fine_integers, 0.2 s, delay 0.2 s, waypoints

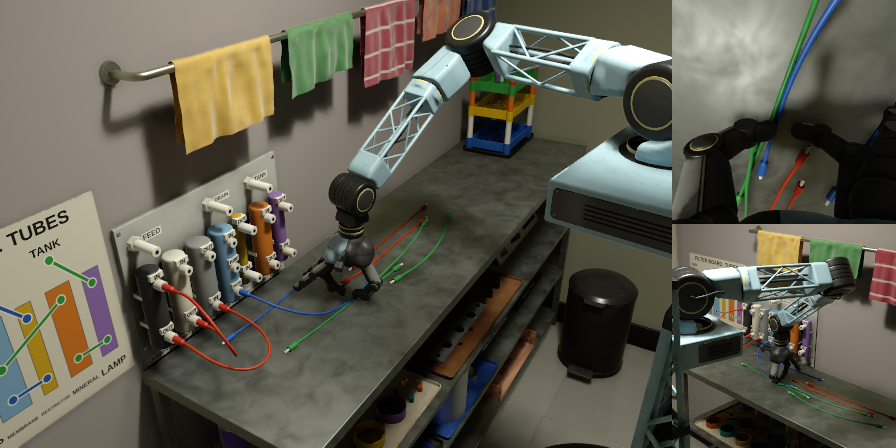R 635 245 9, 5 3 -100, 93 37 6, 16, tips 0 -21 158, 30 125 157, 0 19 160, -30 125 157. Base. Camera -221 1161 867, 62 -64 -46, -73 -68 -4
63451,24461,900,17433,25815,819,1633,0,-2078,15752,3034,12496,15669,0,1885,15974,-3034,12482,15668,0,0,0

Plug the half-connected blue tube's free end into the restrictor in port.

64356,21183,523,17247,25908,694,1566,0,-2103,15819,3034,12525,15660,0,1874,15989,-3034,12458,15713,11,0,-6
